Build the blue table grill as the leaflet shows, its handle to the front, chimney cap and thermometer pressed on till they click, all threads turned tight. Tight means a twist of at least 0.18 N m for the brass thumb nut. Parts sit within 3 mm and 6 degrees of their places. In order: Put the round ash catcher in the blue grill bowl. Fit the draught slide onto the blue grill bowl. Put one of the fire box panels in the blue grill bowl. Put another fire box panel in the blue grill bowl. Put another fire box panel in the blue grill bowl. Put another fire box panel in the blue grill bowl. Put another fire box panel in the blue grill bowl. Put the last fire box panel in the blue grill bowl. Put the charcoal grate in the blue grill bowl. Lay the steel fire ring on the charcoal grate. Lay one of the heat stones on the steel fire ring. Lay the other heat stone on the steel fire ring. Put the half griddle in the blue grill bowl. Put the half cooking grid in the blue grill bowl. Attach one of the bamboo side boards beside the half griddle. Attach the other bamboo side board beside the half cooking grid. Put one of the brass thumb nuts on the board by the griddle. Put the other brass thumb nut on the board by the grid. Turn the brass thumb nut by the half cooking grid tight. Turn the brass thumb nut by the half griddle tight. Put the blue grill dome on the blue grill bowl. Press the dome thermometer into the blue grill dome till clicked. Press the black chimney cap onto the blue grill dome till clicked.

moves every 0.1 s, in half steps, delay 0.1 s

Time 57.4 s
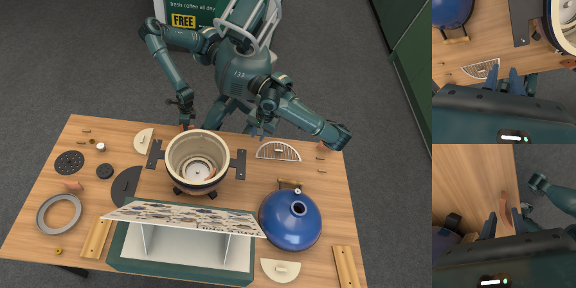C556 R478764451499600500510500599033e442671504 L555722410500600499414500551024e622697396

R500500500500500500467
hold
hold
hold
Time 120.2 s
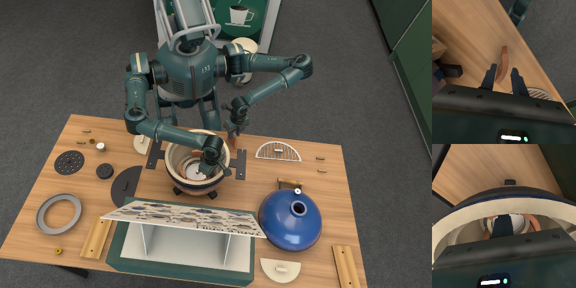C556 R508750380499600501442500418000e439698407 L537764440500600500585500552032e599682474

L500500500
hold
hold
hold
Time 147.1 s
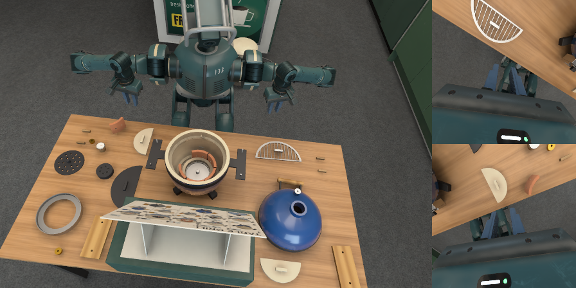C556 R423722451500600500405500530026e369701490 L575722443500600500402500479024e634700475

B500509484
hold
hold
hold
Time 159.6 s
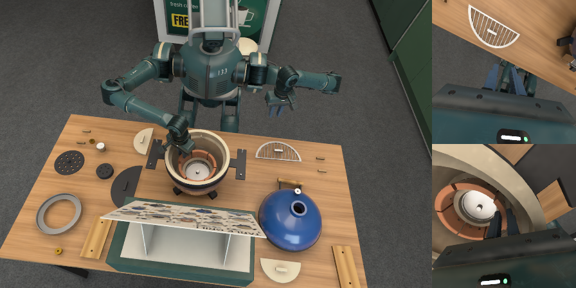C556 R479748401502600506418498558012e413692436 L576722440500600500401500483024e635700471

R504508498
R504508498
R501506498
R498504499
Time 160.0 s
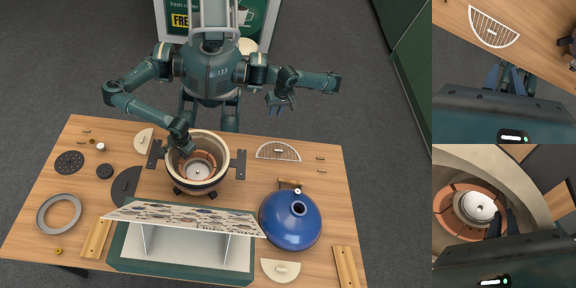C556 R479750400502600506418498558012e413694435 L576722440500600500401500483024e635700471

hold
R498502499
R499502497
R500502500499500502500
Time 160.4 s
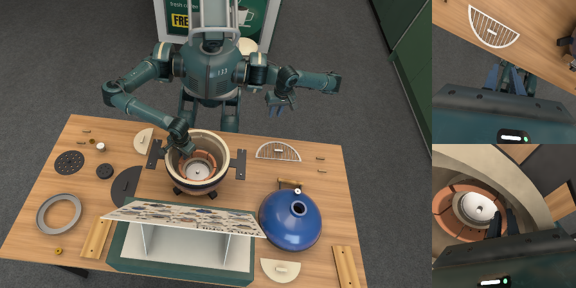C556 R479750400502600506418498558012e413694435 L576722440500600500401500483024e635700471

R501502503495500504500
R502502504493500503500
R502502504493500503500
hold
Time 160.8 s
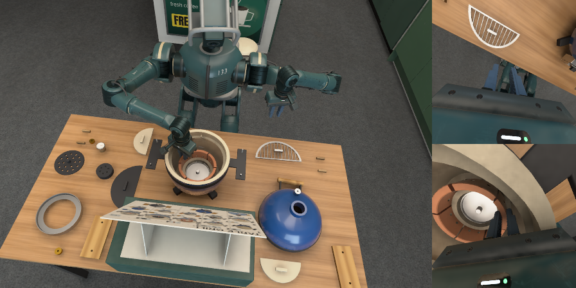C556 R479751401499600503418498558012e413693435 L576722440500600500401500483024e635700471

hold
hold
R500502500500500500512
hold
hold
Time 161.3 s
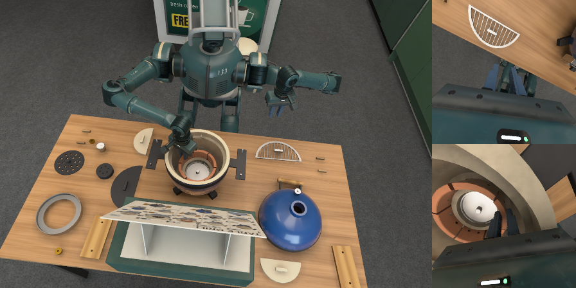C556 R479751401499600502418498558020e414693435 L576722440500600500401500483024e635700471

hold
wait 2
R500494500
R500484500
R500468500
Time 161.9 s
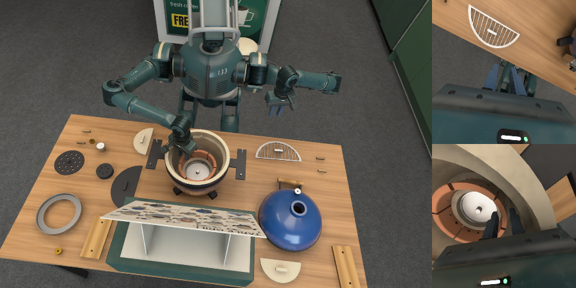C556 R479750401499600502418498558024e414693435 L576722440500600500401500483024e635700471

R500454500
R499440502
R497428501e505462510
R488424500e501460514
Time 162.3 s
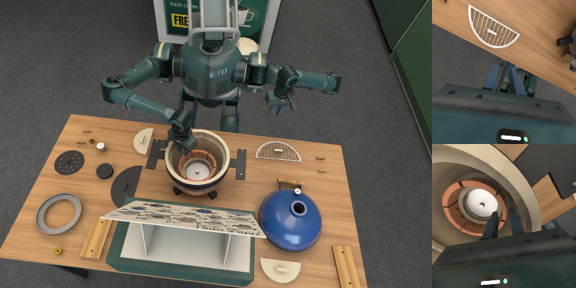C556 R479741401499600502418498558024e414689436 L576722440500600500401500483024e635700471

R474426501500502500512
R448446501500506500500
R426468502500508500500
R415488502500510500500
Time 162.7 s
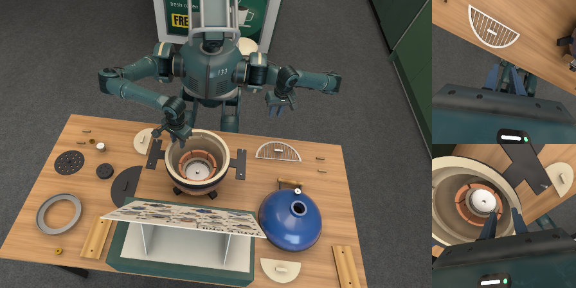C556 R473726401499600502420498560036e411682441 L576722440500600500401500483024e635700471

R410500502500510500500
R403512502500512500500
R400520503500512500500e441518548
R397528501500512500500e444520550
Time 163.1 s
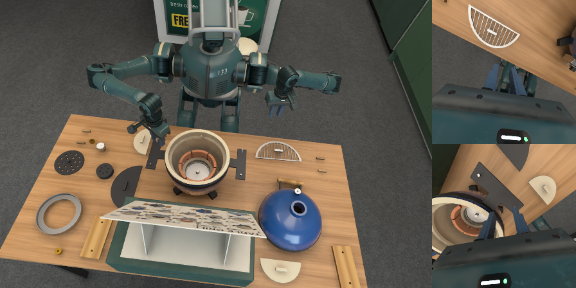C556 R450726402500600502426499567036e394686452 L576722440500600500401500483024e635701471

R394534501500512500500
R391540502499512502500
R390540501499512502500
R391538502500512500500
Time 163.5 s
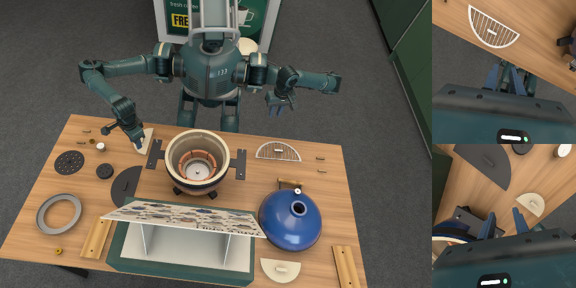C556 R429732402500600501431499572036e385691461 L576722440500600500401500483024e635701471

R391540502500512500500
R390542501499512502500e473520545
R391540502499514502500
R393538503500514500500
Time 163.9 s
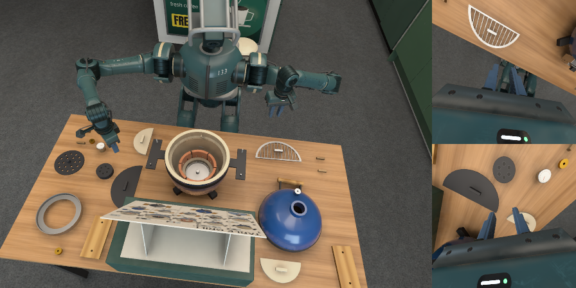C556 R405741403500600501438499578036e377698472 L576722440500600500401500483024e635700471

R391540502500512500500
R391540499499512502500
R392540500499512502500
R391540502500512500500
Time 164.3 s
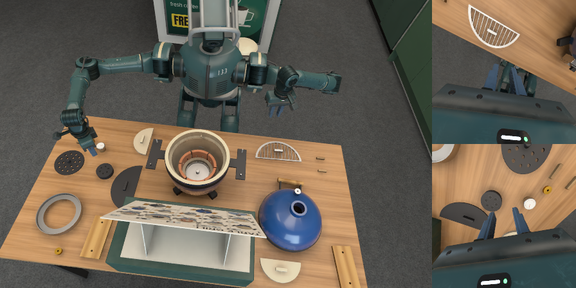C556 R381750404501600501446499584036e374702478 L576722440500600500401500483024e635700471

R393540503500512500500
R401536501499512502500
R411532500499510502500
R434524500499508502500
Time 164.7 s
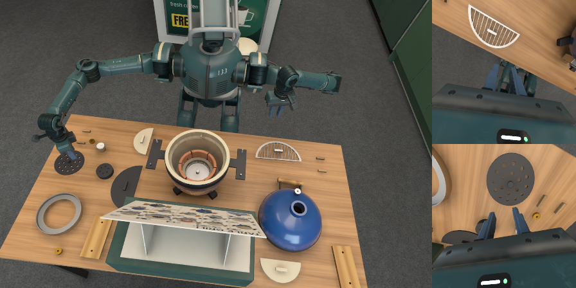C556 R357759405501600501454499589036e374705477 L576722440500600500401500483024e635700471

R462514498
R483506497499502502500
R497502498
Re501490498
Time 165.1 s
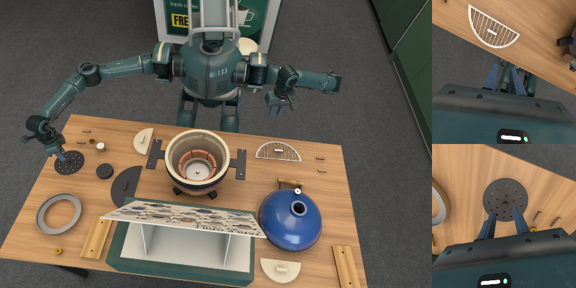C556 R347763405500600501458500591036e375707474 L576722440500600500401500483024e635700471

hold
hold
hold
hold
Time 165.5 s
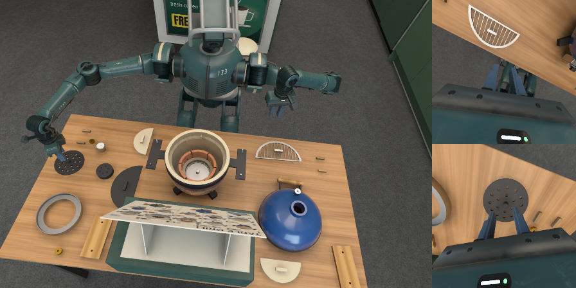C556 R347763405500600501458499591036e375705474 L576722440500600500401500483024e635701471

R501510503
R502520504498500499500
R502534504
R502542504
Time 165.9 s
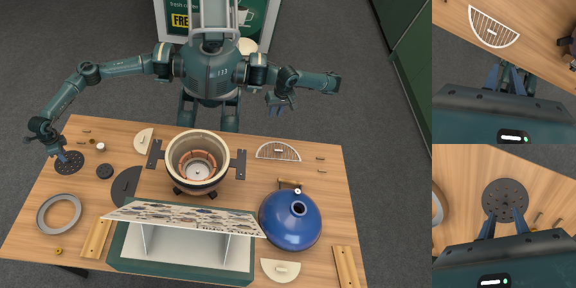C556 R347766405500600500458500591036e375706475 L576722440500600500401500483024e635701471

R502546504
R501542503
R500532500
R500520500
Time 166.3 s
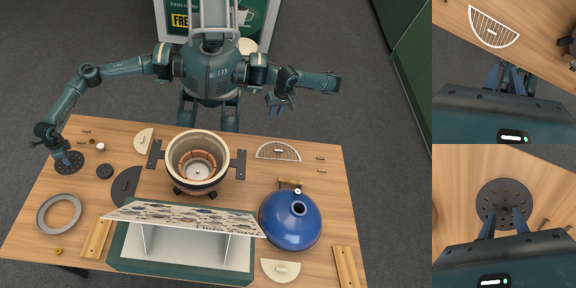C556 R347776406500600500458500591036e375710475 L576722440500600500401500483024e635701471

hold
R500502500
R498500499500502500464
hold
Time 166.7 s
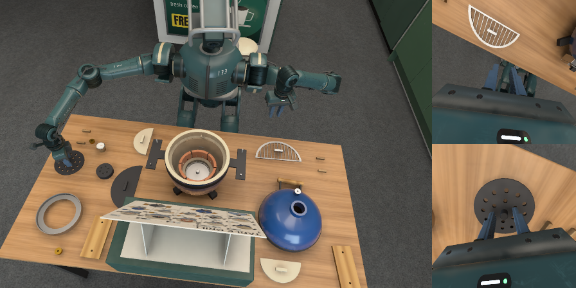C556 R347777406500600500458500591032e375710475 L576722440500600500401500483024e635701471

hold
hold
hold
hold
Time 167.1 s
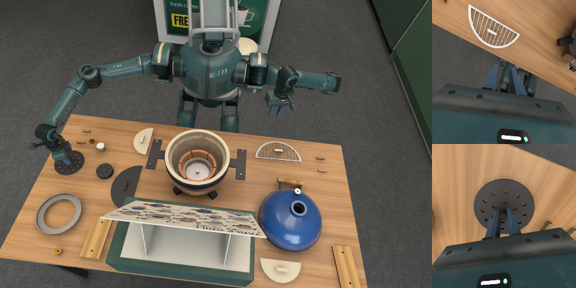C556 R347777406500600500459500591015e375710475 L576722440500600500401500483024e635701471

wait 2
R500494500
R502488501
R503474499
R510462499
R530450497
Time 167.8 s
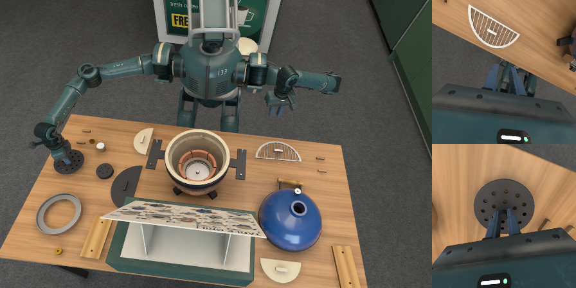C556 R348774406500600500459500591015e375709475 L576722440500600500401500483024e635701471

R551444496
R577440493
R597440491
R606438491
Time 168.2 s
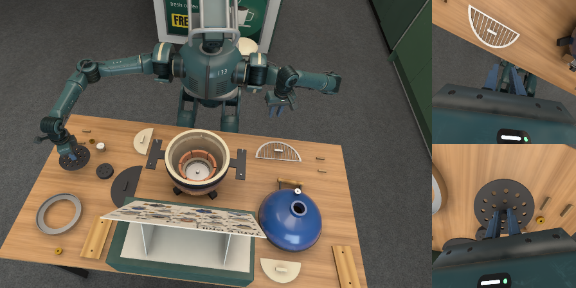C556 R364761404500600500459500591015e374705479 L576722440500600500401500483024e635701471

R608438491
R607440490
R607440490e511476478
R609440489e515470472
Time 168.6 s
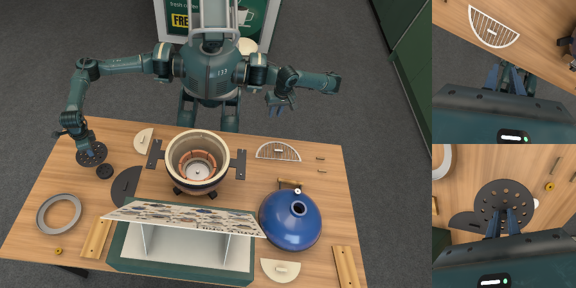C556 R387748402500600500459500591015e375701476 L576722440500600500401500483024e635700471

R608440491e520470463
R608438491e525470459
R608438491e530468455
R607440490e535464453
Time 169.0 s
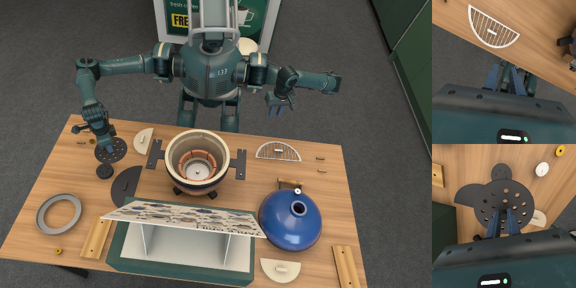C556 R408737400500600500459500591015e379696469 L576722440500600500401500483024e635701471

R607442490498498499500e541462452
R608446491e546464451
R608452491e552466449
R604468490e553472450
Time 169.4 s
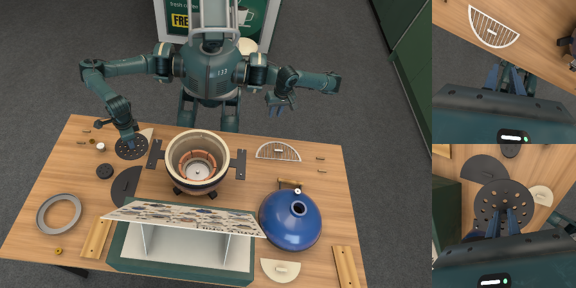C556 R432725397500600499458501591015e388688458 L576722440500600500401500483024e635701471

R601480491e556474454
R595490490e555480459
R590494491e556484461
R591498492e558488462
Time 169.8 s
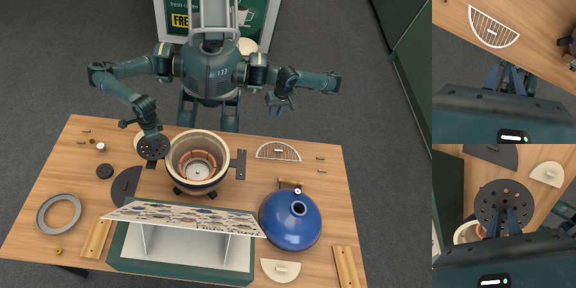C556 R457721395500600499458501591015e403682446 L576722440500600500401500483024e635701471

R590498491e561488464
R590498491e565488467
R591500492e568492469
R589512493e567500470
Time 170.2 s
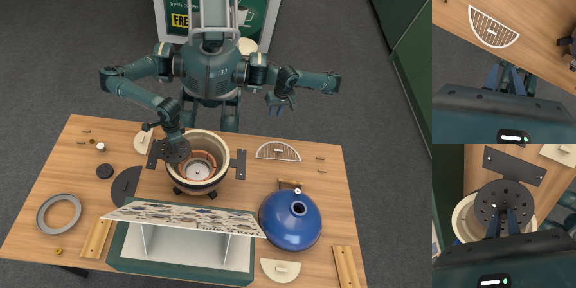C556 R474722393500600499458501591015e414680440 L576722440500600500401500483024e635700471

R580530492e560508473
R568556492e547520477
R551574493e531530479
R533576496501500498500e518534483
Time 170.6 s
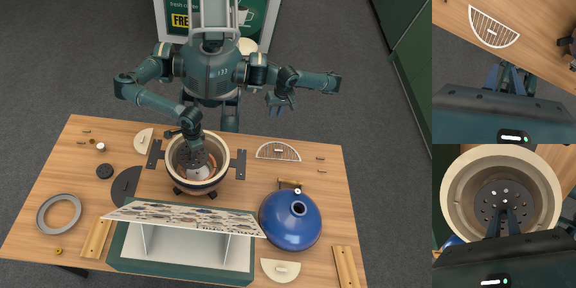C556 R491731391500600499458501591015e427682434 L576722440500600500401500483024e635700471

R517566499e507530488
R507544500
R502526501
R500508500
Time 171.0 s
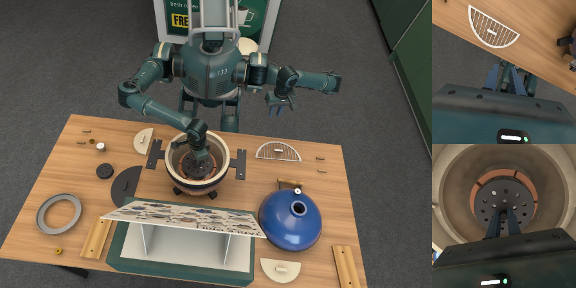C556 R495745391501600499458501591015e430689431 L576722440500600500401500483024e635700471

hold
hold
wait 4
R500500500
R500502500499502502500
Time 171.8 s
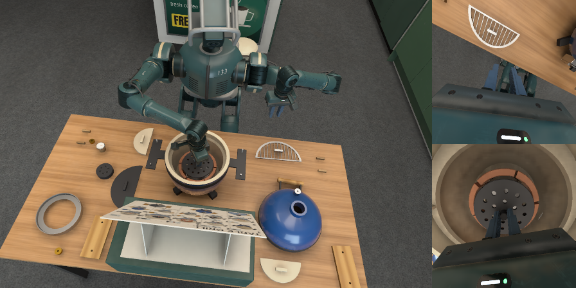C556 R495745391501600499458501591015e430690430 L576722440500600500401500483024e635700471

R498504499
R498504499
R500506500502500501500
R500506500
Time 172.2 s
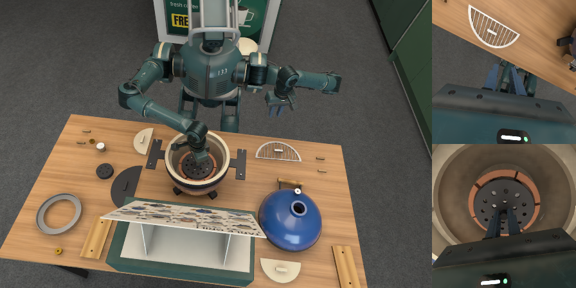C556 R494747390500600499459501591015e430690430 L576722440500600500401500483024e635700471

R500506500
R500506500
R500508500
R500508500
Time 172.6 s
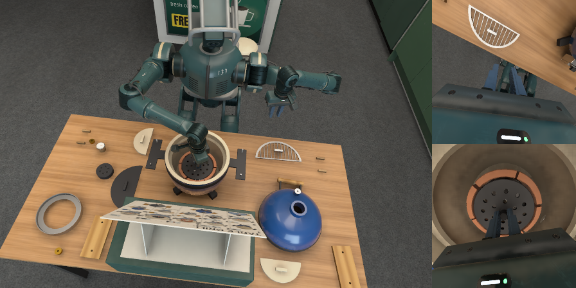C556 R494750390500600499459500591015e430691430 L576722440500600500401500483024e635700471

R499508502
R501506503
R502506501
R500506500
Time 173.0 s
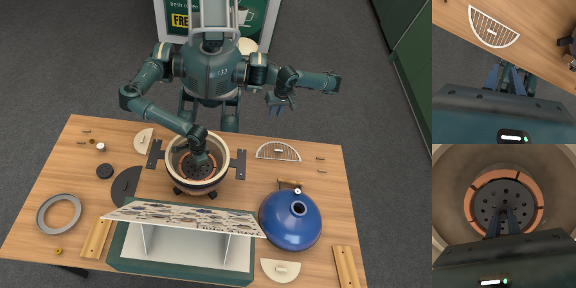C556 R495752391500600499459500591015e430693429 L576722440500600500401500483024e635700471

R500508500
R500508500
R500506500
R500506500
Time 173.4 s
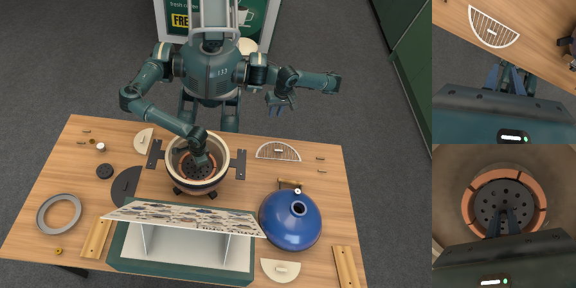C556 R494754390500600499459500591015e430693429 L576722440500600500401500483024e635700471

R499508502
R499508502
R500508500
R500506500
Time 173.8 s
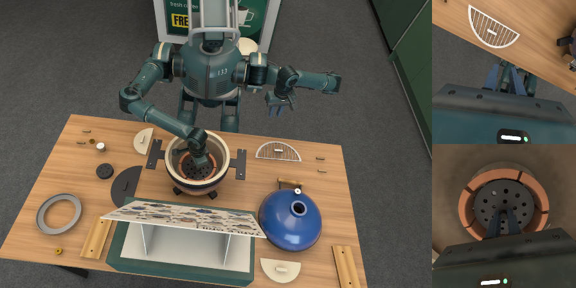C556 R494756391500600499459500591015e430695429 L576722440500600500401500483024e635700471

R500506500
R500506500
R500508500
R500506500
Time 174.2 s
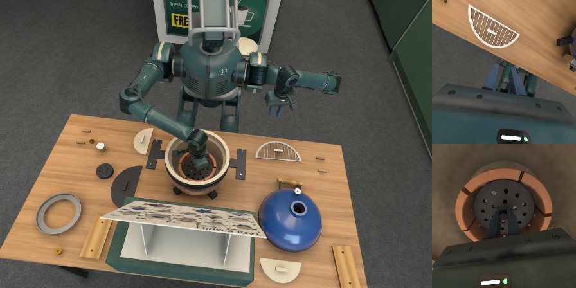C556 R494759391500600499459500591015e430696429 L576722440500600500401500483024e635700471

R500502500
hold
hold
R500498500
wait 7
R500500500500500500515
hold
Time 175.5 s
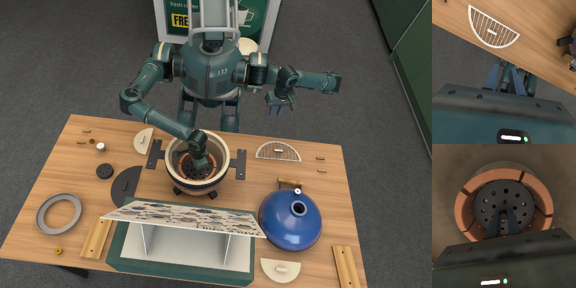C556 R494759391500600499459500591015e430696429 L576722440500600500401500483024e635700471

hold
hold
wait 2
R500496500
R499490502
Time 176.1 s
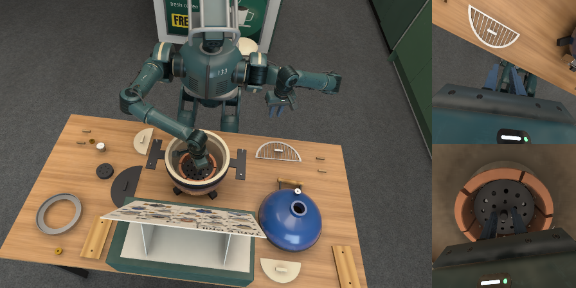C556 R494759391500600499459500591030e430696429 L576722440500600500401500483024e635700471

R499478502
R500464500
R500448500
R502436501
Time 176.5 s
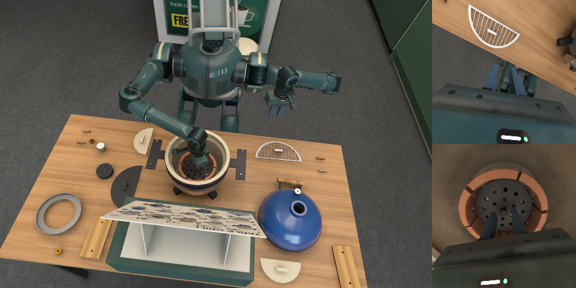C556 R494754391500600499459500591030e430694429 L576722440500600500401500483024e635700471

R499424502
R499418502
R500416500
R500422500
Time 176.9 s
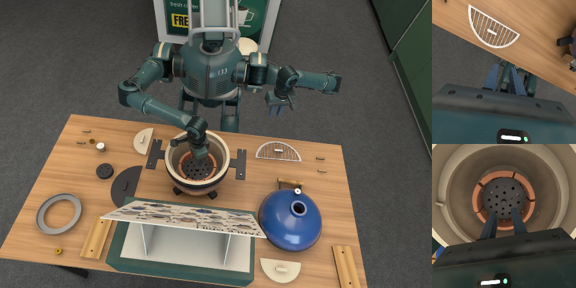C556 R494738391500600499459501591030e431687431 L576722440500600500401500483024e635700471

R499444502
R500466500
R500486500
R500496500
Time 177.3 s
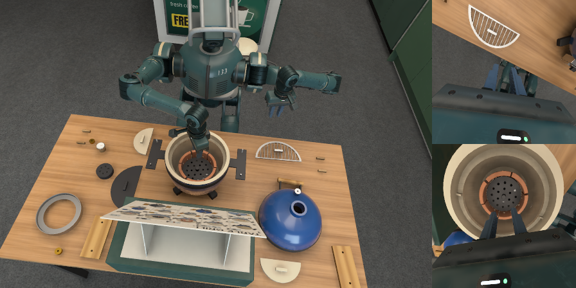C556 R494725391500600499459500591030e433681433 L576722440500600500401500483024e635700471

hold
hold
B501499500
B507495500
B518487500
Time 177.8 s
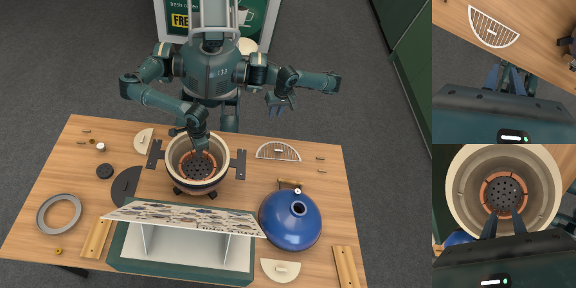C556 R494724390500600499459500591030e432681432 L575722439500600500401500483024e634700470

B529479500
B534475499
B533476499
B526481500
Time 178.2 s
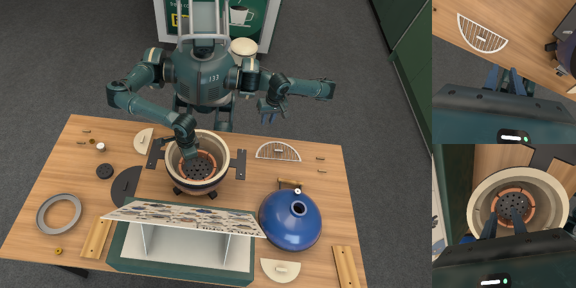C556 R483725379500600499459500591030e424681423 L565722428500600500401500483024e626700461

B514490500
hold
hold
hold
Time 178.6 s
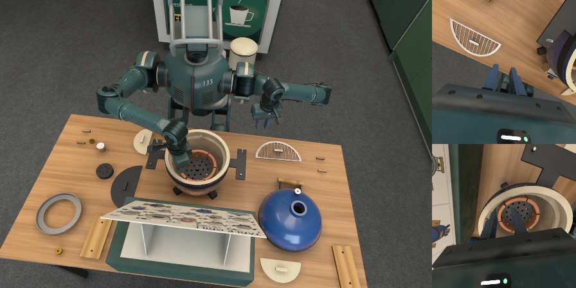C556 R479724374500600499459500591030e418681416 L561722423500600500401500483024e620700454

hold
hold
hold
R489498498500498500540
R477496495499498502540
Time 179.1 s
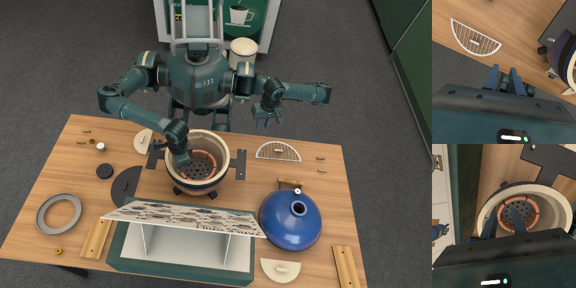C556 R479725374500600499459500591030e418681416 L561722423500600500401500483024e620700454

R455496489499496502540
R435498484499492502540
R413504478498488503500
R400510477497486505500
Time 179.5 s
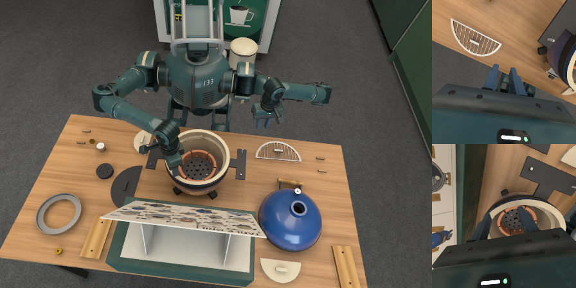C556 R470724372499600499456501590062e412681417 L561722423500600500401500483024e620700454

R393516475499486506500
R387518471499486506500
R385520470497486505500
R384520472495486504500
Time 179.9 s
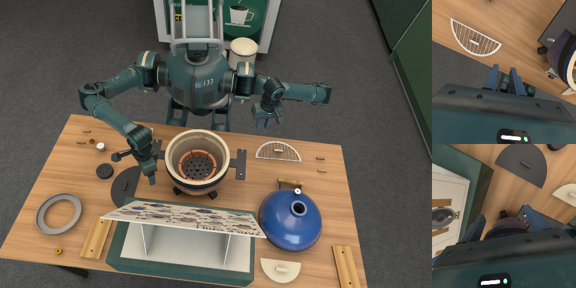C556 R446727366495600497446500584084e398685422 L561722423500600500401500483024e620700454

R384526472497486505500e450514528
R387530471497486505500
R391536472495486504500
R393546473495488504500
